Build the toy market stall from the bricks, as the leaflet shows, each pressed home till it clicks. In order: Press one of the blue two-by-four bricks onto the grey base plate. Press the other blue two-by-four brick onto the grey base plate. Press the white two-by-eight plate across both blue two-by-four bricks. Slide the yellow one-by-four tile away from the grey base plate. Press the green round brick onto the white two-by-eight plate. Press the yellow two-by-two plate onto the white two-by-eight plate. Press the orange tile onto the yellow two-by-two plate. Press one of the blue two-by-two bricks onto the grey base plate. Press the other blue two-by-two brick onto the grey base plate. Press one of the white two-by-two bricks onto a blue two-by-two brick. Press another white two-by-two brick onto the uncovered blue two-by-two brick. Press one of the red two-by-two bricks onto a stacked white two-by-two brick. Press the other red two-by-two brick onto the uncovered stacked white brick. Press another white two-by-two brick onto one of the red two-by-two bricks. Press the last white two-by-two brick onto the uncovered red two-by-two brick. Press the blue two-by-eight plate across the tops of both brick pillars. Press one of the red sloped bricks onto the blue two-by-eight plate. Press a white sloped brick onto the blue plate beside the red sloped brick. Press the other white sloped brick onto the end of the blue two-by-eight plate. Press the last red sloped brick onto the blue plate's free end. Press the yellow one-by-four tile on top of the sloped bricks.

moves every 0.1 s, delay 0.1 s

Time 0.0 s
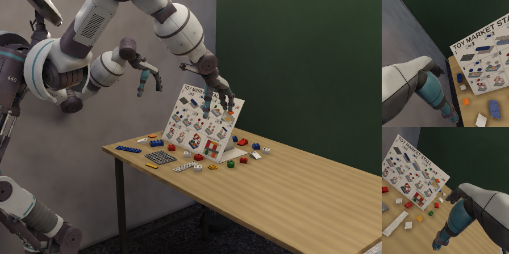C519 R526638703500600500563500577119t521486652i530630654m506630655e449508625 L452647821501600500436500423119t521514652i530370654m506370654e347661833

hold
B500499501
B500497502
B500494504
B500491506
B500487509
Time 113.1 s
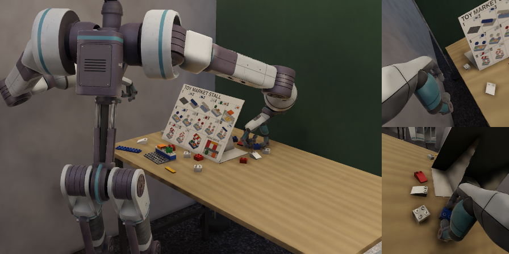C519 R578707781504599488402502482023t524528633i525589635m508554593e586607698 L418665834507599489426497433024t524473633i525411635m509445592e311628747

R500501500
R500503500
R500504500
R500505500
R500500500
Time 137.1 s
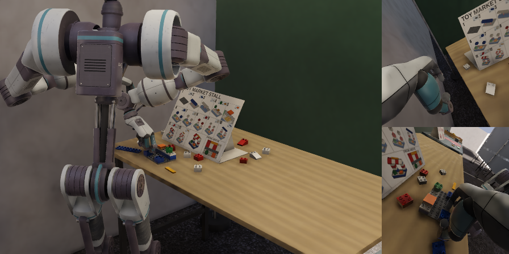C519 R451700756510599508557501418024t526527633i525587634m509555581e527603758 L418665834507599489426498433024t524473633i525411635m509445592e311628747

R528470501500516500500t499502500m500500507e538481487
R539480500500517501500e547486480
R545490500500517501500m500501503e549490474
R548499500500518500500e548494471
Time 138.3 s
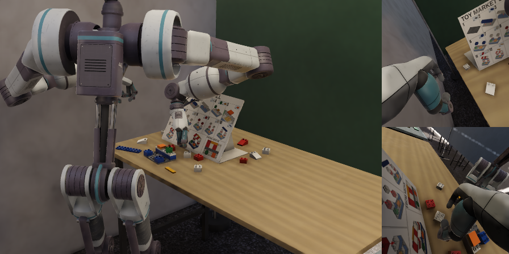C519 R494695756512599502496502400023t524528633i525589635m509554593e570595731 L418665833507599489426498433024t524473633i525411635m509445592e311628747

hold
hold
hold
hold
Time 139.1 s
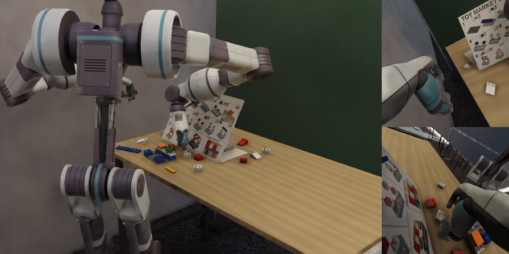C519 R495698756513599502496502400023t524528633i525589635m509554593e569596731 L418665834507599489426498433024t524473633i525411635m509445592e311628747

R505521497t500501500i500499500
R503519497t500505500i501496500e498506499
R501513499i501496500
Ri500496501
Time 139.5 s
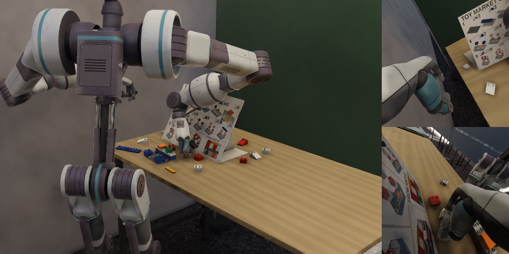C519 R496706755513599501496502400020t525531633i525587635m509554593e569599730 L418665834506599489426497433024t524473633i525411635m509445592e311628747

Ri500496501
R500500500i500495500
Rt500502500i501495500
Rt500500499i501498499
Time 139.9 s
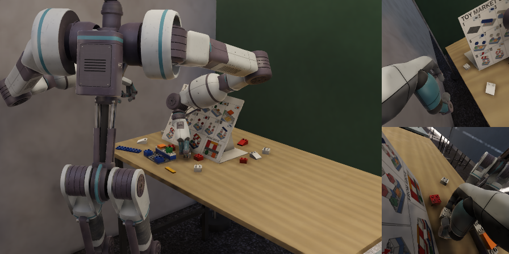C519 R496706755513599502496502400015t524533633i526583636m509554593e568600731 L418665834507599489426498433024t524473633i525411635m509445592e311628747

Rt500505498i501494497m500500496
Rt501510496i502490495
Rt501511496m500500496
Rt501512496i502488495m500500496
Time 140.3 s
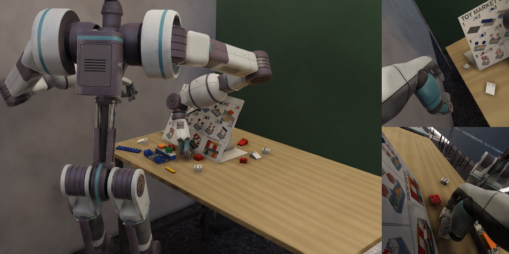C519 R496707755513599502496502400014t524534633i526581635m509555590e568600731 L418665834507599489426497433024t524473633i525411635m509445592e311628747

Rm500500496
Rm500500496
Rm500500496
R500499500
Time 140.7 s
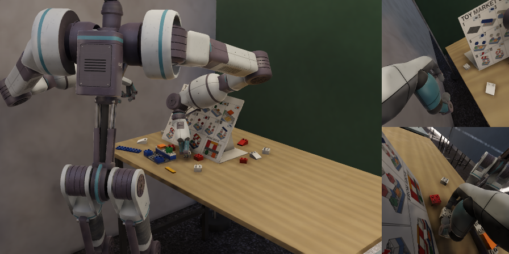C519 R496707754513599502496502400013t525535633i526581635m509555584e568600731 L418665834507599489426498433024t524473633i525411635m509445592e311628747

R500494500m500500496
R499488498500499500500
R495480490500494500500
R490475480500489500500m500501498
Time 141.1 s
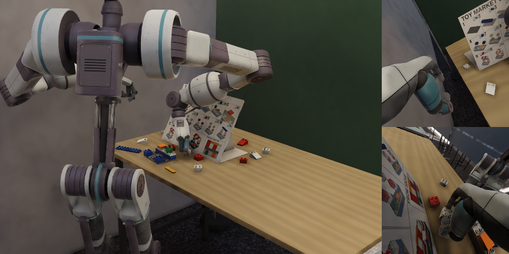C519 R496703754513599502497502400013t525535633i526581635m509555580e569599730 L418665834507599489426498433024t524473633i525411635m509445592e311628747

R483475469500484500500e499490505
R477479462500481500500e493494511
R468480465500480500500e482499520
R461481474499481500500e471503528
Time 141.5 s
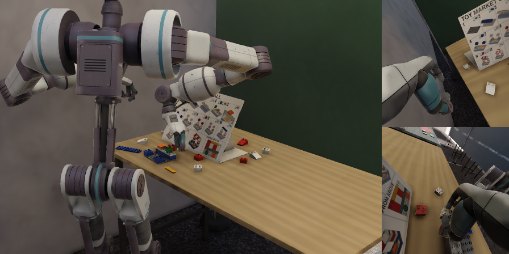C519 R488693740511599506521503402013t525535633i526581635m509556578e569595732 L418665833507599489426497433024t524473633i525411635m509445592e311628747

R454484488499481499500e458504536
R453491497499481499500e450507538
R462507501499482500500e455511530
R475521502499485500500
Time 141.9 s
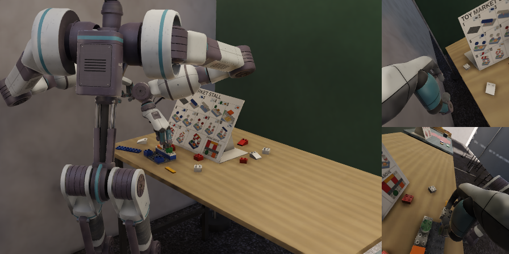C519 R472687736510599508545503411013t525535633i526581635m509556578e553596746 L418665834506599489426497433024t524473633i525411635m509445592e311627747

R489523501500491500500
R497517500
R501509500
hold
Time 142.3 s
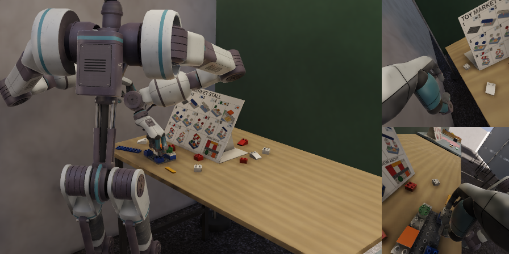C519 R465696736509599509557502418013t525535633i526581635m509556578e543602751 L418665834506599489426497433024t524473633i525411635m509445592e311628747

hold
hold
hold
hold
hold
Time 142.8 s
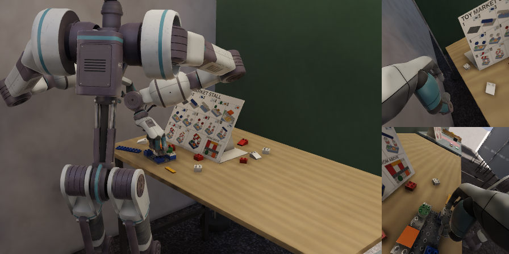C519 R465696736509599509557502418013t525535633i526581635m509556578e543602751 L418665834507599489426498433024t524473633i525411635m509445592e311628747

R500502500498501500500
R499505501497501499500
R499506501498501499500
R500505501
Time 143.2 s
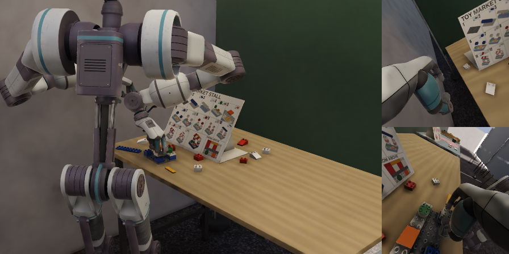C519 R465697736510599507556500417013t525535633i526581635m509556578e543603751 L418665834507599489426497433024t524473633i525411635m509445592e311628747

R501504500
R500504500
R500505500
R500506500
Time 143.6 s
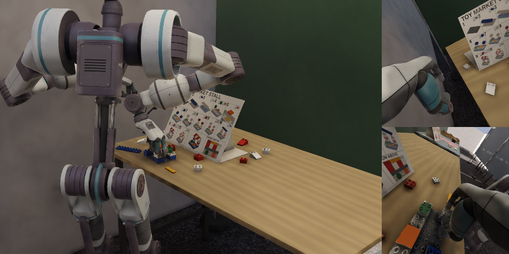C519 R465699737510599506556500417013t525535632i526581635m509556578e542604751 L418665834507599489426498433024t524473633i525411635m509445592e311628747

R500508500
R500510500
hold
hold
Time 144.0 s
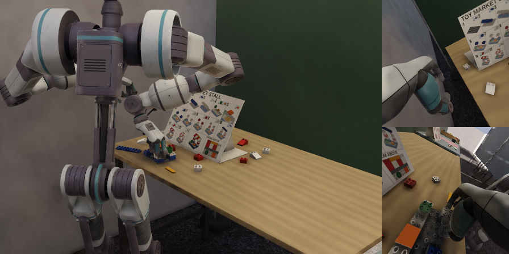C519 R465701737510599506556500417013t525535632i526581634m509556578e542605750 L418665833507599489426498433024t524473633i525411635m509445592e311628747

hold
R501502500t501505499i501493498
R501498500t499500500i500499500
R500498500t500499500i500501500
R500498500
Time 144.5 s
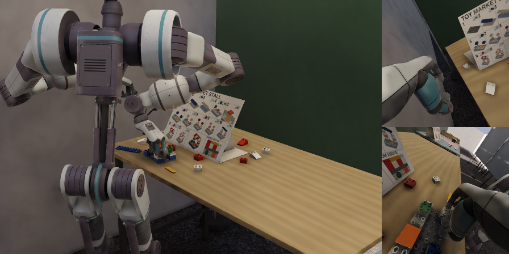C519 R465700736510599506556500417014t525534633i526582635m509556578e542605750 L418665834507599489426497433024t524473633i525411635m509445592e311628747

Rt500499499i500501499
R500498500t500498500
R500495500t500495500i499505499m500500501
R501490500500501500500t500495500i499506500m500499506
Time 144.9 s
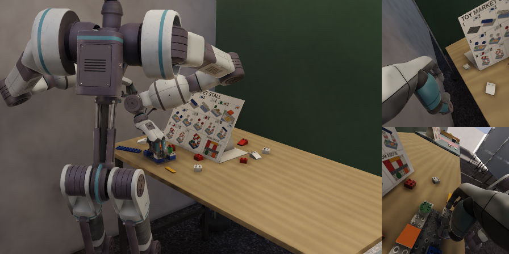C519 R465700736510599506556500417017t525532632i526583634m509556578e542605750 L418665834507599489426498433024t524473633i525411635m509445592e311628747

R505483498500504500500t499497501i499504501m500498509
R510479495500508500500m500498509
R521482490500513500500m500500507e531487484
R531490485500516500500m500501505e541488474
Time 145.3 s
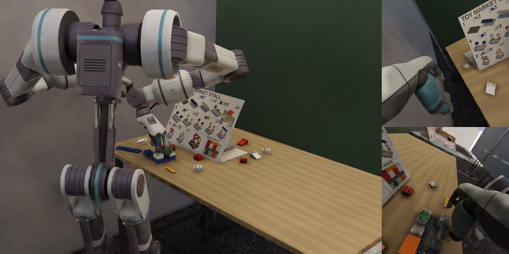C519 R467693736510599506551500414023t524528633i525589635m509553587e546602749 L418665834507599489426498433024t524473633i525411635m509445592e311628747

R537498483501518500500e546492466
R538504483501518501500m500500502e545495462
R538507482500518501500m500500501e543496459
R537508483500518500500e540494457
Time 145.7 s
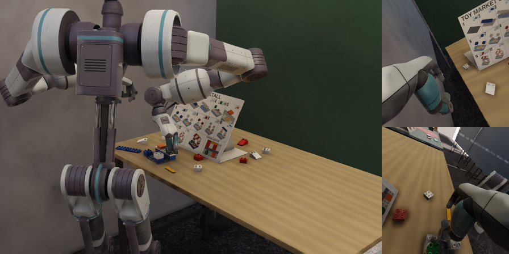C519 R483692728511599505525502403023t524528633i525589635m509554592e564598736 L418665833507599489426497433024t524473633i525411635m509445592e311628747

R537508483500517500500e537493456
R536509483500517500500
R532508485501515500500
R527506488501512499500
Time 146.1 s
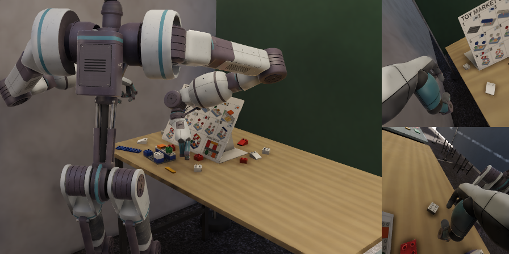C519 R499696721512599502500502400023t524528633i525589635m509554593e581595717 L418665833507599489426497433024t524473633i525411635m509445592e311628747

R519504491500507499500
R512503494
R506501498
hold
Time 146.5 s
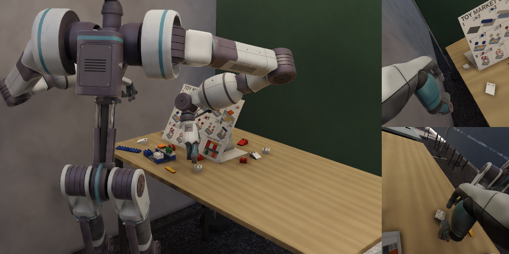C519 R506697717512599501491503400023t524528633i525589635m509554593e588593706 L418665834507599489426498433024t524473633i525411635m509445592e311628747

R500500500500500500500
hold
hold
R502504499
R503508497
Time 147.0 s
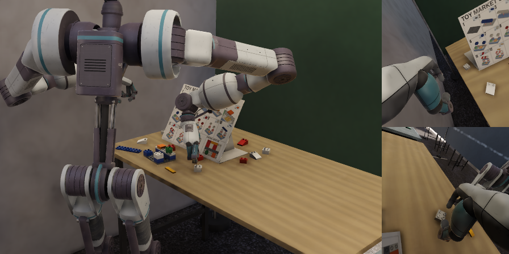C519 R506697717512599501491503400023t524528633i525589635m509554593e588593705 L418665834507599489426498433024t524473633i525411635m509445592e311628747

R504515496
R504520496t500502500i500498500
R502519497t500505500i500495500e497506503
R500513499
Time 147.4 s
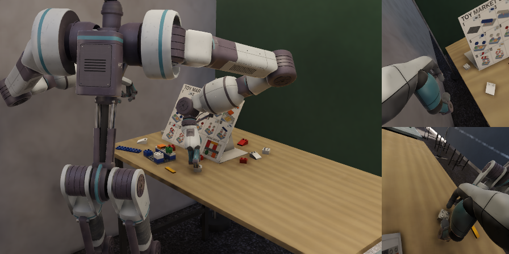C519 R508703716513599501491502400023t524528633i525588635m509554593e588596704 L418665834507599489426498433024t524473633i525411635m509445592e311628747

R500506501i500495500
Rt500502500i500495500
Ri500495500
Rt500499499i500498499
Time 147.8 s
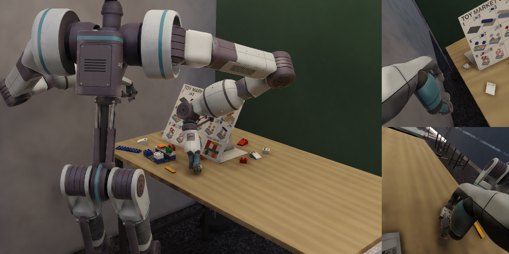C519 R508706716512599501491502400015t524533634i526582635m509554593e587597705 L418665834507599489426498433024t524473633i525411635m509445592e311628747

Rt501505497i501495497m500500497
Rt502510496i502491495m500499496
Rt502511496i502491496m500500496
Rt501511497i502488496m500500496
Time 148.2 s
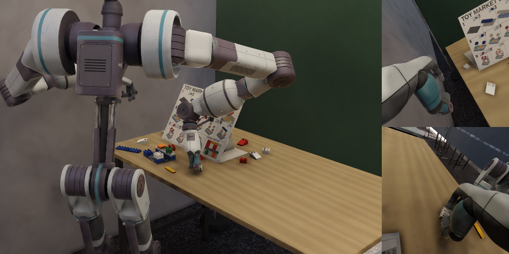C519 R508706715512599501491503400013t524534632i526581634m509554590e587597705 L418665834507599489426497433024t524473633i525411635m509445592e311628747

Rm500500496
Rm500500496
Ri502488495m500500496
hold
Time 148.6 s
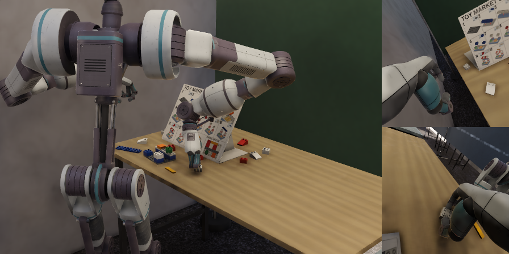C519 R508706715512599501491503400013t525534633i526580635m509554585e587597705 L418665834507599489426498433024t524473633i525411635m509445592e311628747

R500499500t500511496m500500496
R500494500500499500500
R499487501
R493477505500496500500t501511496m500502498
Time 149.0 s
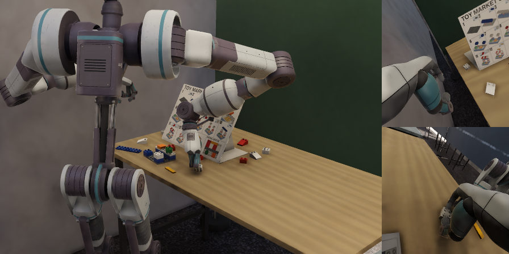C519 R508705715512599501492503400013t524534633i526581635m509554580e587596705 L418665834507599489426497433024t524473633i525411635m509445592e311628747

R484471511500492500500
R471472520500488500500
R461478528499486500500e469501550
R455485532499485500500e459503557
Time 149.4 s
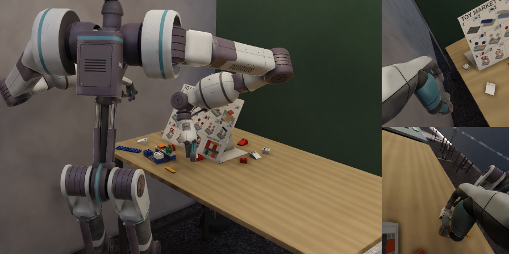C519 R503696719512599503499503400014t524534633i526581635m509556578e584594712 L418665833506599489426497433024t524473633i525411635m509445592e311628747

R453489533500485499500e455504556
R453492532500486500500e452506551
R454492532500486500500e451504547
R454491533500485500500e450502543
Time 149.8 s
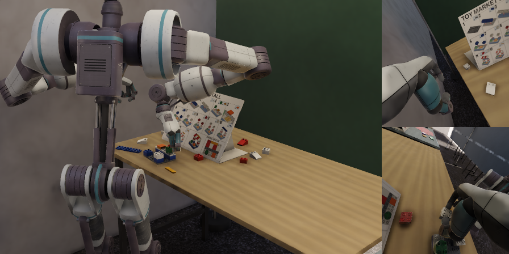C519 R484690732511599505521502402014t524534633i526581635m509556578e565596735 L418665834506599489426497433024t524473633i525411635m509445592e311628747

R453492533501485500500e449501539
R453497533501486500500e448501535
R455502532501486501500e449502530
R465513525500487501500e456507521
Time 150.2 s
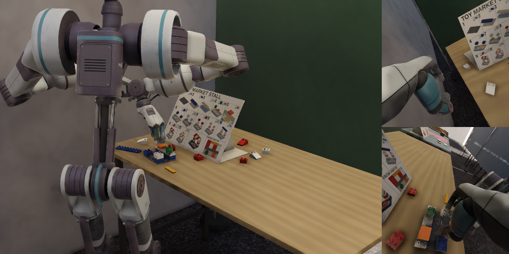C519 R462687748510599507544502410014t524534633i526581635m509556578e544596753 L418665834506599489426497433024t524473633i525411635m509445592e311628747

R476523517501489500500e466511513
R489524508501493500500
R497518502
R501509500
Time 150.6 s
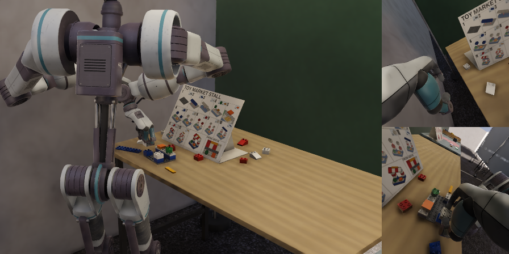C519 R451694756509599508557502418014t524534633i526581635m509556578e528600759 L418665834506599489426497433024t524473633i525411635m509445592e311628747

hold
hold
hold
hold
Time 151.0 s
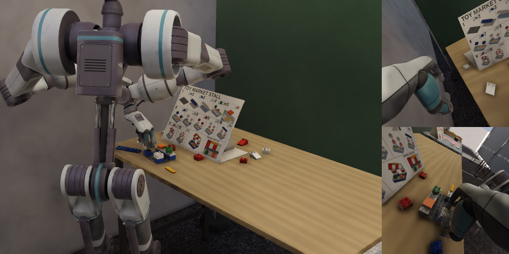C519 R451696756509599509558503418014t524534633i526581635m509556578e528601759 L418665834507599489426498433024t524473633i525411635m509445592e311628747

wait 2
R500503500499501499500
R500505500497503498500
R500506500
R500505501
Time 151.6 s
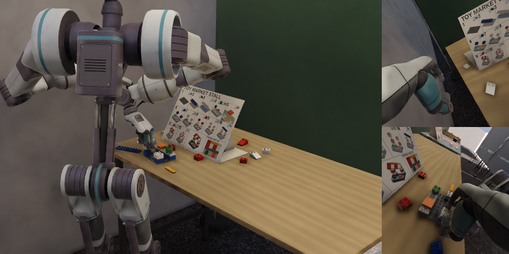C519 R451697756510599507556500417014t524534633i526581635m509556578e527603759 L418665833506599489426497433024t524473633i525411635m509445592e311628747

R500505500
R500505499
R500505499
R500506500
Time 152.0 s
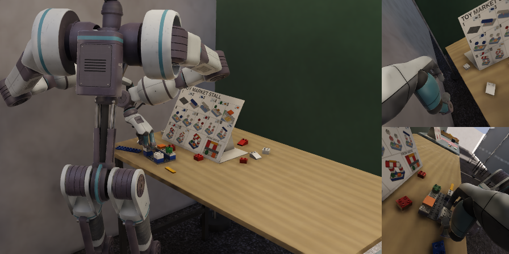C519 R451699756510599506555499417014t524534633i526581635m509556578e527604758 L418665834507599489426498433024t524473633i525411635m509445592e311628747

R500509500
R501510500
hold
R501507500t501510497i502487494
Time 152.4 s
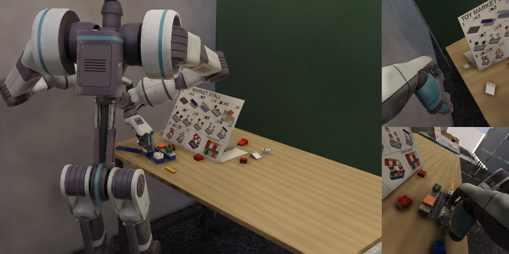C519 R451701756510599506555499417014t525534632i526581635m509556578e526605758 L418665833507599489426498433024t524473633i525411635m509445592e311628747

hold
hold
R500502500t501508498i501490497
R500498500t500503499i500496499
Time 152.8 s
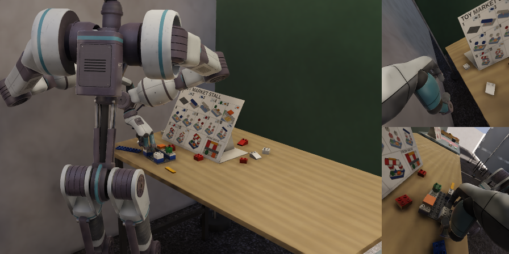C519 R451701756510599506556500417014t525534632i526581634m509556578e526605758 L418665833507599489426497433024t524473633i525411635m509445592e311628747

R500498500t500499500i500501500
R500498500
Rt500499500
R500498500
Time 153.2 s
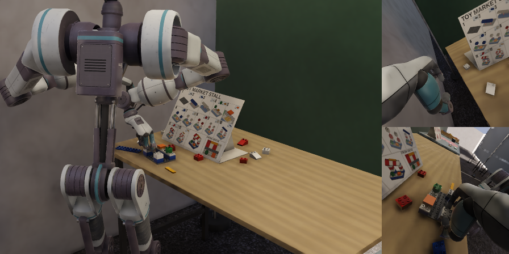C519 R451700756510599506555499417016t525533633i526583635m509556578e527605758 L418665834507599489426498433024t524473633i525411635m509445592e311628747

R500494500t500498500i500501500
R502489500t500494500i499505500m500499502
R508480499t500493500i499507500m500499507e510485501
R516475497500499500500t500497500i499504500
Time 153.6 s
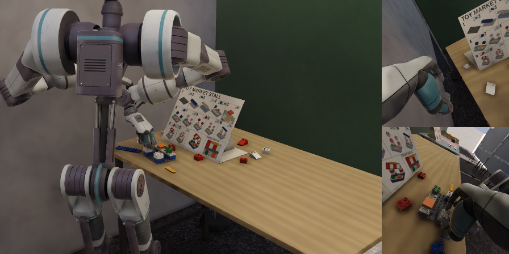C519 R451698756510599506555500417019t525530633i526584635m509556579e527603758 L418665834507599489426498433024t524473633i525411635m509445592e311628747

R531477495500498501500m500500507
R545486491500497501500m500500507
R553493490500497500500m500499506e546484479
R554499490500498500500m500499504e544485477
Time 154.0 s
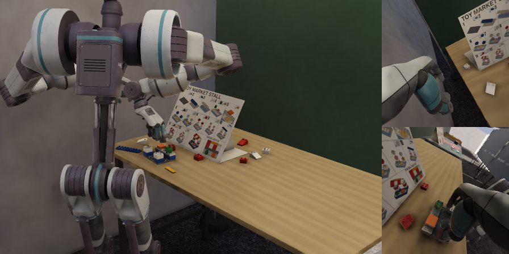C519 R466688753509599508558501419024t524527633i525588635m509555590e540596755 L418665834507599489426498433024t524473633i525411635m509445592e311628747

R553501490500498500500m500500502e543486474
R553503490501497500500e542488471
R553504491e540488469
R552507491500498500500e536490468
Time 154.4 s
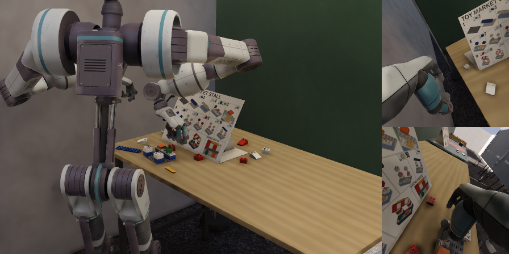C519 R489689749508599509561502421024t524527633i525588635m509554592e559589743 L418665834507599489426498433024t524473633i525411635m509445592e311628747

R544511492500498500500
R533516493500498499500
R518517496
R506513500
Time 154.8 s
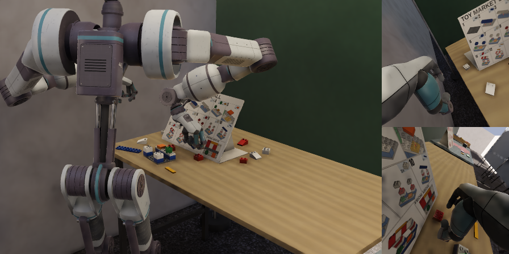C519 R506695746508599509563502423024t524527633i525588635m509554593e572587731 L418665833507599489426498433024t524473633i525411635m509445592e311628747

R500507501
hold
hold
hold
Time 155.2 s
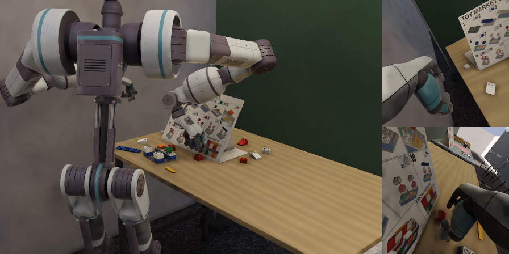C519 R506697746508599509563502423024t524527633i525588635m509554593e572589731 L418665834507599489426498433024t524473633i525411635m509445592e311628747

hold
hold
R503504500
R505508500
R507515499500499501500
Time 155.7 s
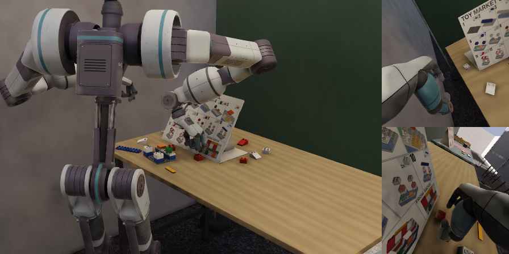C519 R507698746508599509563502423024t524527633i525588635m509554593e572589731 L418665834507599489426498433024t524473633i525411635m509445592e311628747

R506520500t500501500i500499500
R504519500t500505500i501496500
R501513500
R500507500i501496500
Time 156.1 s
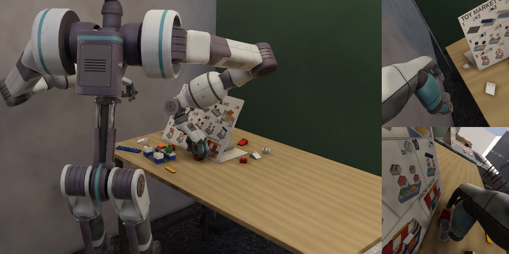C519 R509704746507599509564502423023t524528633i525588635m509554593e572592729 L418665833507599489426497433024t524473633i525411635m509445592e311628747

R500502500t500502500i500496500
Ri500496500
Ri500499500
Rt500502499i500497499m500500499
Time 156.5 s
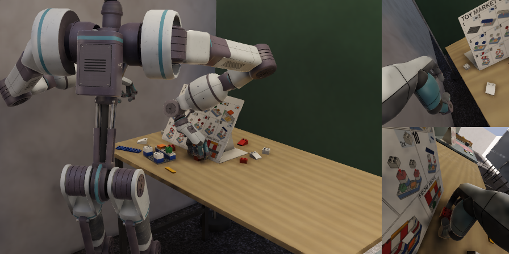C519 R509706746507599509564502423016t525532633i526583635m509554593e572593730 L418665834507599489426498433024t524473633i525411635m509445592e311628747

Rt500507497i501493497m500499496
Rt501511496i502489495
Ri502490496m500500496
Rt501511497i502488496m500500496
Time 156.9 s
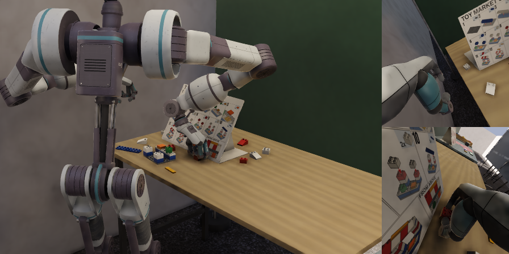C519 R509706746507599509564502423013t524534632i526581634m509554589e572593730 L418665834507599489426497433024t524473633i525411635m509445592e311628747

Rm500500496
Rm500500496
Rt501511496m500500496
R500499500
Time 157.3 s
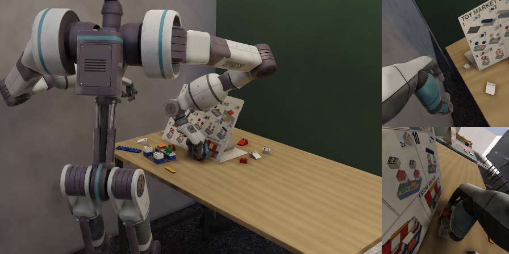C519 R509706746507599509564502423013t524534633i526581635m509554584e572593730 L418665834507599489426497433024t524473633i525411635m509445592e311628747

R500495500m500500497
R498489498
R491482492500501500500m500501498e500492503
R481478485
